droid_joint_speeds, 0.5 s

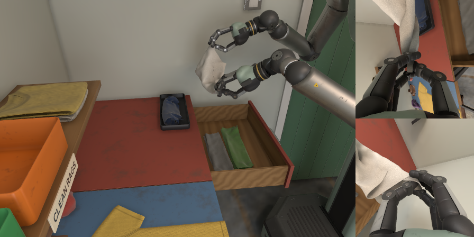R joints -4 26 -6 136 -1 -64 47, 579 -265 1176, 92 -4 -38, 35 -34 88, 0, tips 0 -1 141, 23 -2 142, 0 13 148, -23 -3 143. L joints 25 17 -43 112 -28 -63 52, 584 -56 1070, 68 -41 -61, -52 31 -80, 0, tips 0 -1 140, 23 3 142, 0 -15 149, -23 3 143. Torso joints 884. Base. Camera 814 790 1511, -6 -84 -54, -100 9 -3

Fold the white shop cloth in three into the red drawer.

[0.14, -0.15, -0.37, 0.07, 1.00, 0.12, -0.65, 1.00, 0.000, 0.000, 0.000, 0.000, 0.000, 0.000, 0.000, 0.000, 0.000, 0.000, 0.000, 0.000, 0.02, -0.04, -0.05, -0.08, 0.07, 0.01, -0.01, 1.00, 0.000, 0.000, 0.000, 0.000, 0.000, 0.000, 0.000, 0.000, 0.000, 0.000, 0.000, 0.000, 0.003, 0.000, 0.000, 0.000]
